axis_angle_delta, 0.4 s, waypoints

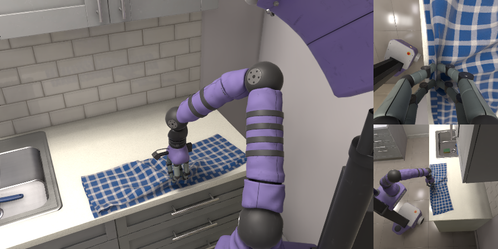R 318 -343 956, 0 0 -100, 53 -84 0, 0, tips 18 -5 148, 18 9 148, -18 8 148, -18 -7 148. Camera 168 629 1860, 10 -82 -57, -99 -12 0

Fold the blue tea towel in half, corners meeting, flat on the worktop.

position: 0.8 -1.2 -2.4; gripper: 0.0; thumb: 0.0 1.8 -0.9; index: 0.0 -2.6 -1.3; middle: 0.0 -2.5 -1.3; ring: 0.0 2.4 -1.3
